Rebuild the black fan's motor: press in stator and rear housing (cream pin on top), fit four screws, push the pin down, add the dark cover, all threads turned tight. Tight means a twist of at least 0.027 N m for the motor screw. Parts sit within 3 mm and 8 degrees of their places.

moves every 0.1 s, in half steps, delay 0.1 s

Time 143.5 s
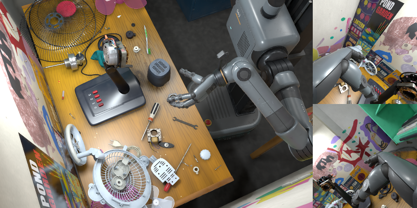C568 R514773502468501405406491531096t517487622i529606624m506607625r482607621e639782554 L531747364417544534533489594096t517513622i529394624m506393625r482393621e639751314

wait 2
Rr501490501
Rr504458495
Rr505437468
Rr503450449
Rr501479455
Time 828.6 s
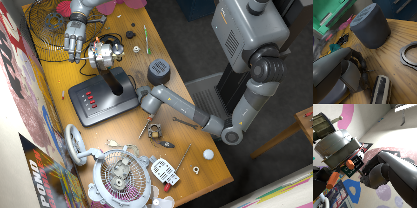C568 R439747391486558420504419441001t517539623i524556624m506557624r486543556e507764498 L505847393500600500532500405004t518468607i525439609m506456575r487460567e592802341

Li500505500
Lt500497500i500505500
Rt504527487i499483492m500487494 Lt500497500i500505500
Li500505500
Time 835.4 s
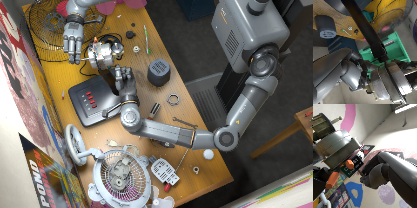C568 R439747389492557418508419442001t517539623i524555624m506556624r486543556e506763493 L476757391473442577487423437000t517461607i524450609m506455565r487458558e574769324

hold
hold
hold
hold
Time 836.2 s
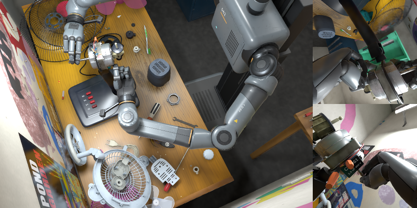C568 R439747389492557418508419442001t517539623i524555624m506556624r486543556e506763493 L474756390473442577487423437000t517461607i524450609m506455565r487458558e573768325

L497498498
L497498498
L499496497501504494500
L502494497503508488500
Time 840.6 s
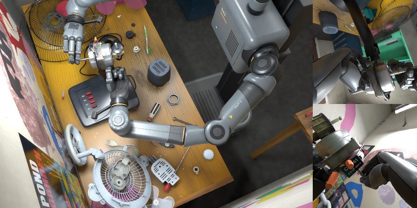C568 R439747389492557418508419442001t517539623i524555624m506556624r486543556e506763493 L470753387472443577475427437004t517468607i525439609m506456574r487459566e567765329

L504504493r500500501
L506506490
L506508490
L507508488
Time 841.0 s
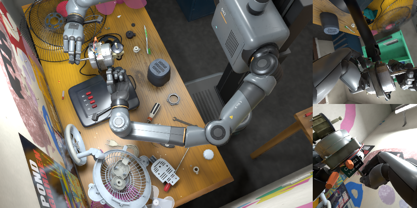C568 R439747389492557418508419442001t517539623i524555624m506556624r486543556e506763493 L471755385472443577475427437003t517468607i525440609m506456575r487459567e568766328

L507508488
Rt504526488i499482491 L512506496507508492500
L520502503512514484500e499502502
L521500508513516482500e499502502
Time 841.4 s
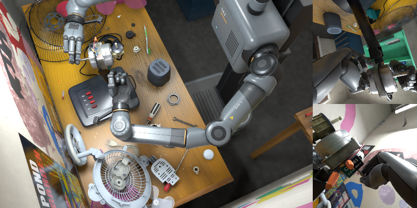C568 R439747389492557418508419442001t517539623i524555624m506556624r486543556e506763493 L473756384472441576468431435003t517468607i525440609m506456575r487459567e568767328

L521496508514514485500
L517496510513514487500
L514498508510512487500
hold
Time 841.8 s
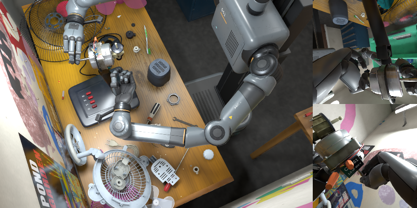C568 R439747389492557418508419442001t517539623i524555624m506556624r486543556e506763493 L476756385473437573454442433003t517468607i525440609m506456575r487459567e568768329

hold
L503498502
hold
hold
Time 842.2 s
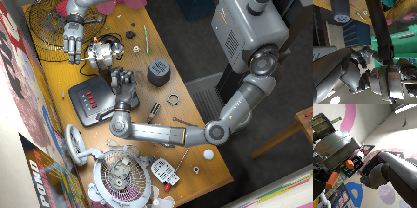C568 R439747389492557418508419442001t517539623i524555624m506556624r486543556e506763493 L477756386473437573453442433003t517468607i525440609m506456575r487459567e568768329

L501496503t500498500i500502500
L500494507502498501500t500496500i499505500
L499492509
L498492508t500496500i499505500
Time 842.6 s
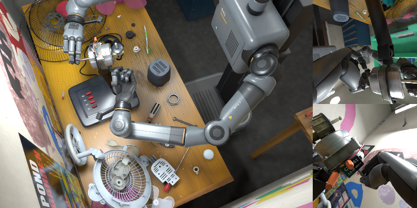C568 R439747389492557418508419442001t517539623i524555624m506556624r486543556e506763493 L477755387473436572454443432000t517465607i525444609m506456575r487459567e568769329

L497490510i499505500
L495490509t500497500i499505500
L496492507t500497500i500503500
L495494504t500496500
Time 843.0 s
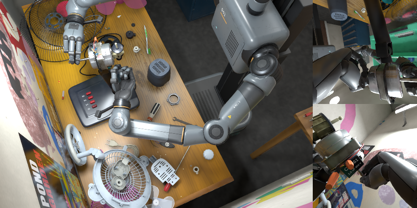C568 R439747389492557418508419442001t517539623i524555624m506556624r486543556e506763493 L475753388473436572454443432000t517462607i524449609m506456575r487459567e566768330

Lt500499500
Lt501499499i500503498m500500499r500500499
Lt501499499m500500497r500500497
Lt501498499
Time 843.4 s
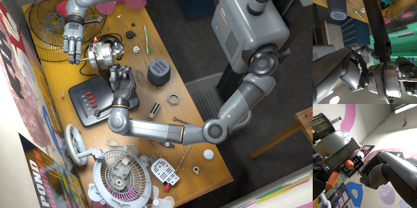C568 R439747389492557418508419442001t517539623i524555624m506556624r486543556e506763493 L475753388473436572454443432000t517461607i524450609m506456573r487459565e566768330

Lm500500497r500500497
L499500502m500500497r500500497
L496500500
L496498500
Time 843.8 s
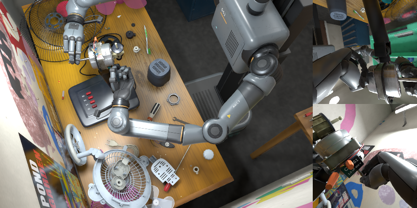C568 R439747389492557418508419442001t517539623i524555624m506556624r486543556e506763493 L474753388473436572454443432000t517461607i524450609m506456570r487459562e565768331

L496498500
L496498500
hold
L498496499t501497499i500504498
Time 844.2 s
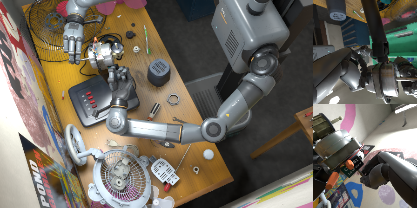C568 R439747389492557418508419442001t517539623i524555624m506556624r486543556e506763493 L473753388473436572454443432000t517461607i524450609m506456569r487459561e564767331

Lt501496498m500500498r500499499
L499496497t501497499r500499498
Lt501497498i500505497m500500498r500499498
Lt501496498m500500498r500499498
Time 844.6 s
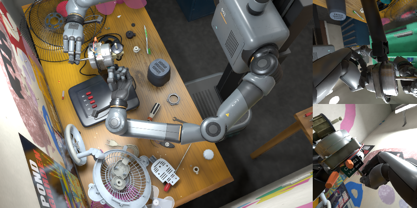C568 R439747389492557418508419442001t517538623i524555624m506556624r486543556e506763493 L473753388472437572454443432000t517460607i524450609m506456567r487458560e564767332

Lt501495497i499506496m500500497r500499498
Lt501494497i499507496m500499498r500499498
Lm500499498
Lt501493496i499508495r500500499
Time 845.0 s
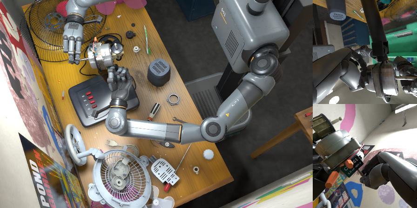C568 R439747389492557418508419442001t517538623i524555624m506556624r486543556e506763493 L473753388472437572454443432000t517460607i524450609m506455564r486457557e564767332

L500498500t502493497
L497500501
hold
Rt505526488m500489495 L497498501
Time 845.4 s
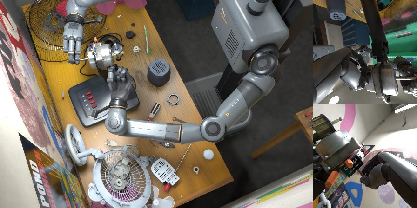C568 R439747389492557418508419442001t517538623i524555624m506556624r486543556e506763493 L472753388472437572454443432000t517459607i524450608m506455564r486457557e564767332

hold
hold
Rt505527488i499483492m500489495
R502490504t506527486i499491496m500494497
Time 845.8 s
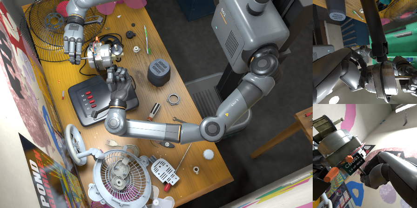C568 R439748389493558419508419442000t517541622i524549622m506550622r486543556e506763493 L472753387472437572454443432000t517459607i524451608m506455564r486457557e563767332

Rt506528486
Ri499490496
Rt504520491i499493497m500496498
Rt501506498i500498499m500499499
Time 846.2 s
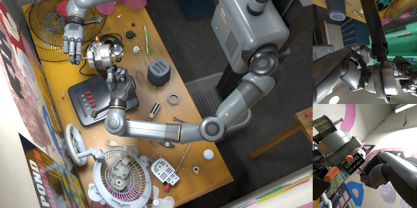C568 R439748389493557418508419442000t517541622i524550623m506550622r486543556e506763493 L472753387472436572454443432000t517459607i524451608m506455564r486457557e563767332

Rt500499500i500500499m500501500 Lt502496498i500505497m500499498r500499498
Rt500499500i500501500 Lt501500500i500501499m500500499r500500499
Rt500501499i500502500m500502500 Lm500501502r500501502
Rt500502499i500503501m500503500 Li500500499m500501504r500502504
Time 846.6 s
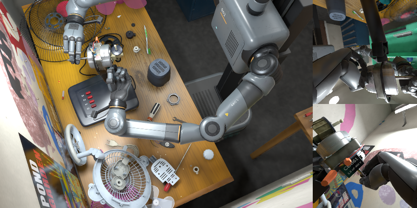C568 R439747389493557418508419442000t516535623i524551622m506552622r486543556e506763493 L472753387472436572454443432000t517460607i524450608m506455563r486457556e563767332

Rt501499499i501507501m500508501r500499502 Lt500500499m500501504r500501504
Rt501497499i501508501m500509501r500498506 Lm500500503
Rt501496499i501507501m500508501r500497507 Li500501500m500500502
Rt500496500i500505501m500504501r500499506 Lr500500501
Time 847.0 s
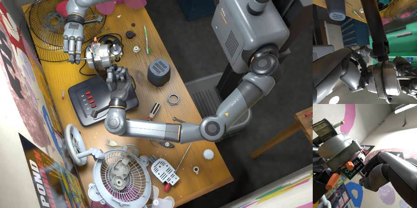C568 R439746389493557418508419442012t517532623i525559624m506561623r487541562e506763493 L472753388473436572454443432000t517461606i524449608m506456568r487458560e563767332

R499502502500502500500t500498501i500503501r500500504 L500500500m500500501
R500500504500506500500t500500501r500500503 Lt501497499i500503498
R501496505500512500500m500500501 Lt501498500i500502499m500500499r500500499
R500494507503516499500t500501500i500501500 Lt501497499i500503498m500500498r500500498
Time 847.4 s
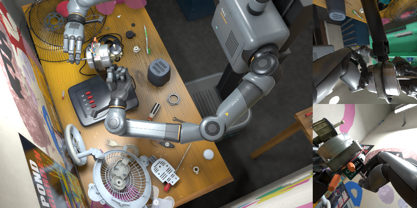C568 R439746390489557419505419442016t517530623i525562625m506563624r487540566e506764496 L472753388473436572454443432000t517461606i524450608m506456568r487458561e563767332

R500494507503518499500 Lt501496499i500504498m500500497r500499497
R500494507502516501500e506490536 Lt501495498i499505497m500500497
R501496505500512500500 Lt502494498i500506497m500499498r500499498
R501496503500506500500 Lt502493497i500507496m500499498
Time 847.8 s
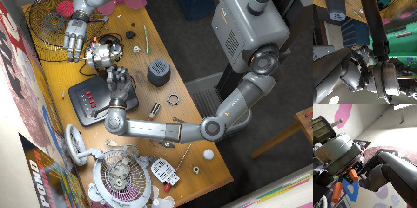C568 R439745391480558421498420441016t517530623i525563624m506563625r487540566e507762503 L472753387473437572454443432000t517460606i524450608m506456565r486457557e563767332

hold
Lt501498500i500502499m500499498r500499498
Lt501499500i500501499m500500501r500501500
Lm500501503r500501502
Lm500501504r500502504
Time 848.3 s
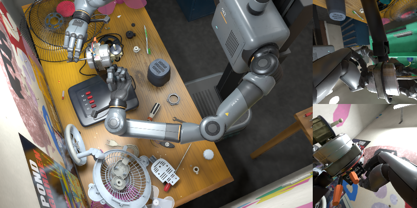C568 R439745391479559422498420440016t517530623i525563624m506563625r487540566e507762503 L472753387473436572454443432000t517460607i524450609m506455565r486458557e563767332

Lm500501503
R500500500 Lm500500502r500501502
hold
Lm500500501r500500501
hold
Rm500499500
Rt500504500i500496500m500494500
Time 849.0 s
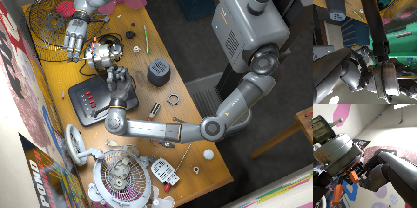C568 R439745391479559422498420440016t517530623i525563624m506563625r487540566e507762503 L472753387473437572454443432000t517460607i524450609m506456568r487459561e563767332

hold
Rt500504500i500495500m500494499
Rt500504500i500495500m500494499
Rt500504500i500495500m500495500
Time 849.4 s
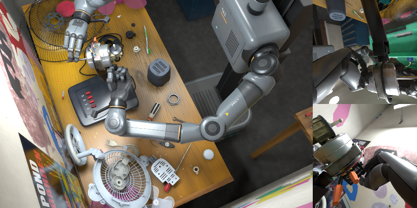C568 R439745391479559422498420440005t517535623i524558625m506555624r487540566e507762503 L472753387473436572454443432000t517460607i524450609m506456568r487459561e563767332

Rt500499500i500495500m500496500
R500500500t500501500i500499500m500501500
Rt501513495i500494497m500496497r500500499 Li500501499
Rt503525490i499488494m500490494r500500497
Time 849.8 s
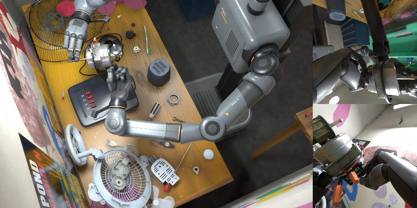C568 R439745391479559422498420441000t517537623i524555625m506552624r487540566e507762503 L472753387473436572454443432000t517461607i524449608m506456568r487459561e563767332

Rt504530486i499484493m500487492
Rt503519491i499489495m500491495r500500497
Rt502514494i499490496m500494497r500500497
Rt502509496i499492497m500496498r500500497
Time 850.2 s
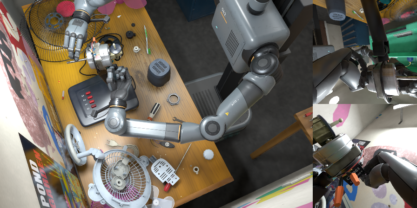C568 R439745392479558422498420441000t517545621i524554624m506549622r487540562e507762503 L472753388473437572454443432000t517461607i524449608m506456568r487459561e563767332

Rt501504499i500495499m500498500r500501498
Rt501499500i500497499m500500501
Rt500499500i500497499r500500501
Rr500500502
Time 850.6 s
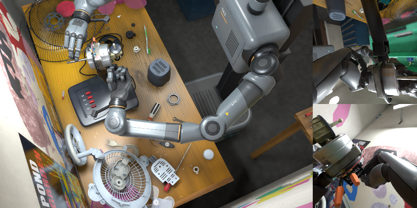C568 R439745392479558422498420441000t517542621i524554624m506550624r487541560e507762503 L472753388473437572454443432000t517461607i524449608m506456568r487459561e563767332

Rt500499501i500499500m500502500r500500502
Rt500493502i500505500m500508501r500500503
Rt500489502i501509500m500513501r500499504
Rt500489501i501509500m500511501r500499504
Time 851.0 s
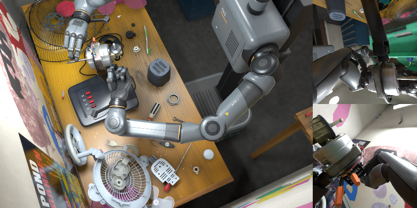C568 R439745391479559422498420440005t517536623i525558624m506557624r487540564e507762503 L472753388473437572454443432000t517461607i524449608m506456568r487459561e563767332

Rm500507500
hold
hold
hold
R500500500
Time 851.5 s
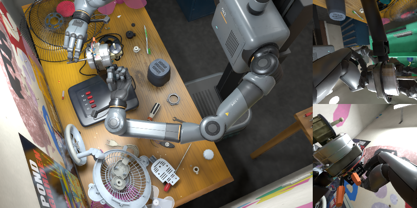C568 R439745391479559422498420440018t517530623i525564624m506564624r487540567e507762503 L472753388473437572454443432000t517461607i524449608m506456568r487459561e563767332

R499502497
R500504493
R499506490
R497506489
R497506489
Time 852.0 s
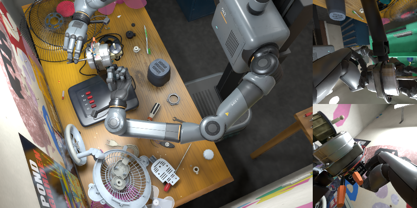C568 R438746390479559422498420440018t517530623i525564624m506564624r487540567e507762501 L472753388473437572454443432000t517461607i524449608m506456568r487459561e563767332

R500504493
hold
R500500500
hold
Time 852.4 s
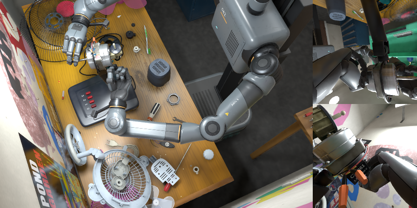C568 R438747388479559422498420440018t517530623i525564624m506564624r487540567e507763500 L472753388473437572454443432000t517461607i524449608m506456568r487459561e563767332

Rt500501500i500499500m500499500 Lt500499499
R502498501t500504500i500496500m500496500
Rm500496500
R501498503t500504500i500495500m500495500
Rt500504500i500495500m500495500
Ri500495500m500495500
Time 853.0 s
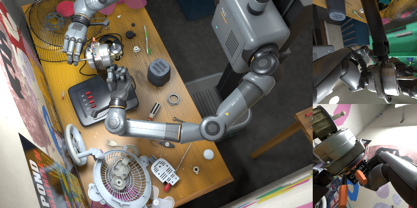C568 R438747389479559422498420440009t517534623i525559625m506559624r487540567e507762500 L472753388473437572454443432000t517461607i524449608m506456568r487459561e563767332

Rt500504500i500495500m500495500
Rt500499500i500495500m500501500
Rt501508497i500496498m500496497r500500499
Rt502521492i499492496m500490495r500500497
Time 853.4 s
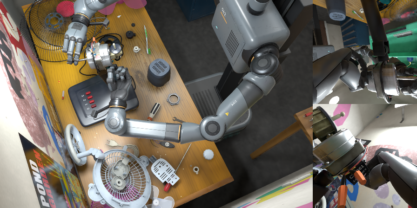C568 R438747389479559422498420441005t517535624i524554625m506557625r487540567e507762500 L472753388473437572454443432000t517461607i524449608m506456568r487459561e563767332

Rt504530486i499487493m500485492
Rt504530486i499487494m500485492r500500497 Lt501499500
Rr500500497
Rr500500497
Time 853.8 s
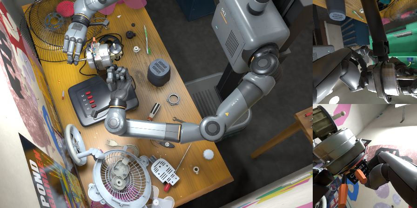C568 R438747389479559422498420440000t517538623i524553624m506556624r487540563e507763500 L472753387473436572454443432000t517461607i524449608m506456568r487459561e563767332

Rr500500497
Rr500500497
hold
Rr500501498
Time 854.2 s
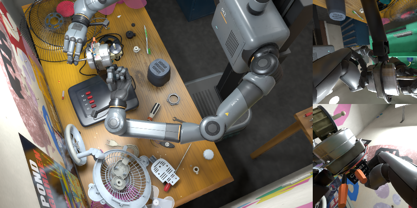C568 R438747389479559422498420440000t517538623i524553624m506556624r487540559e507763500 L472753387473437572454443432000t517461607i524449608m506456568r487459561e563767332

hold
Li500502500
Rr500501499
Li500502499
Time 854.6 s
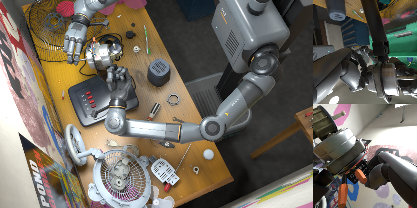C568 R438747389479559422498420440000t517538623i524553624m506556624r487541558e507763500 L472753387473437572454443432000t517461607i524450609m506456568r487459561e563767332

L499502502
hold
hold
L500498500
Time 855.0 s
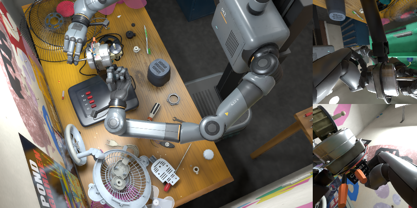C568 R438747389479559422498420440000t517538623i524553624m506556624r487542557e507763500 L472753388473437572454443432000t517461607i524450609m506456568r487459561e563767333

L498498499
Li500502499
L500498500
L500496500
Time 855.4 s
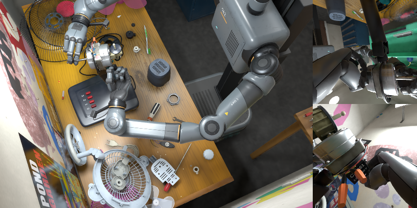C568 R438747389479559422498420440000t517538623i524553624m506556624r487542557e507763500 L472753387473437572454443432000t517461607i524450609m506456568r487459561e563767333

L499496497
hold
hold
L498498499
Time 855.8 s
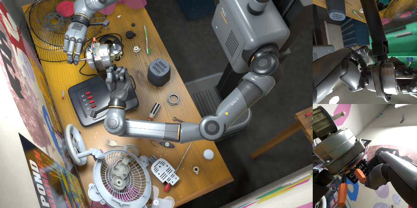C568 R438747389479559422498420440000t517538623i524552623m506556624r487542557e507763500 L472752387473437572454443432000t517461607i524450609m506456568r487459561e563767333

hold
Lt501498499i500503498
R502488504i499491496m500490496r500501499 L502498504500500500500t501495498i499505497
Rt506527487m500491496 Lt501497499i500504498m500500498r500499498
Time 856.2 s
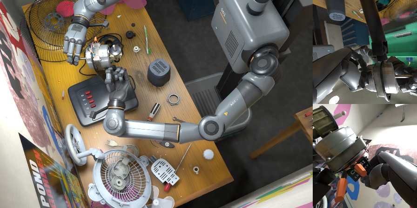C568 R438748388480559422498420440000t516541622i524549622m506551622r487542557e507763500 L471753387472437572454443432000t517461607i524450608m506456568r487459561e563766333

hold
Rt506528486i499490495m500491495
L503496502
hold
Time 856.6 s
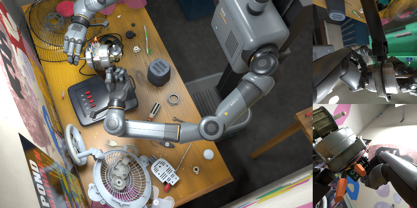C568 R438748388480559422498420441000t516540622i524548622m506550623r486543556e507763500 L471753387472437572454443432000t517461607i524450609m506456566r487458559e563766333

L502496501i500503498
hold
L503496499i500504498
hold
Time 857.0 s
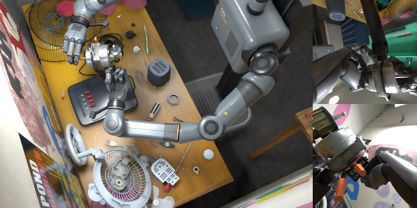C568 R437748389480558422498420441000t516540622i524548622m506550623r486543556e507763500 L471752386472437572454443432000t517461607i524450609m506456566r487458559e562766333

hold
L503496502
hold
hold
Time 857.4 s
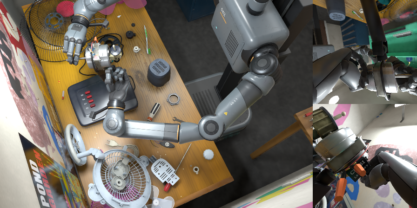C568 R437748389479558421498420441000t516540622i524548622m506550623r486543556e507763500 L471752386472437572454443432000t517461607i524450609m506456566r487458559e562766333

hold
Rt507529486 L503494499
hold
Lt501496499m500500499
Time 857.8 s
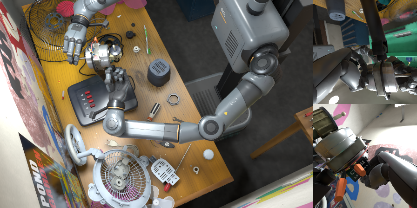C568 R437748389480558421498419441000t517540622i524548622m506550623r486543556e507763500 L470752386472437572454443432000t517461607i524450609m506456566r487458559e562766333

L503496502t501495498r500500499
Rm500492496 Li500504497m500499498r500500498
Rt504528486m500490494 Lt502494498i500505497
Lt502494497i500505496r500499499
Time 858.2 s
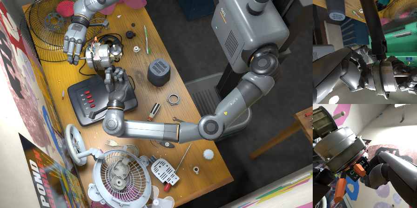C568 R438748388480558421498419441000t516540622i524548622m506549622r486543556e507763500 L470752386472437572454443432000t516460607i524451608m506455565r487458557e562766333

Lt502495498i500505497m500500499
Lt501497499i500503499
Li500503498
Lt501498499i500502499m500500501
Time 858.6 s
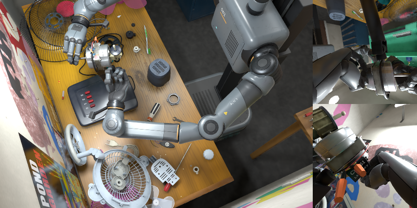C568 R438748388480558421498419441000t516540622i524548622m506549622r486543556e507763500 L470752386472437572454443432000t516460607i524451609m506455564r486457557e562766333

Ri499490496 L505496503r500501501
hold
L505496503m500500501r500501501
Rt505529486
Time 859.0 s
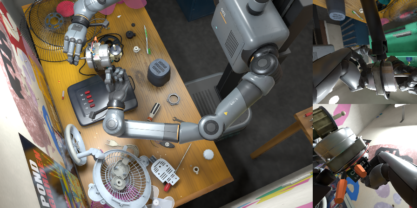C568 R438748388480558421498419441000t516540622i524548623m506549622r486543556e507763500 L471752386472437572454443432000t516460607i524451608m506455565r487458558e562766333

Rm500490494 Lr500500501
hold
hold
Ri499490495 Lt502496498i500503498
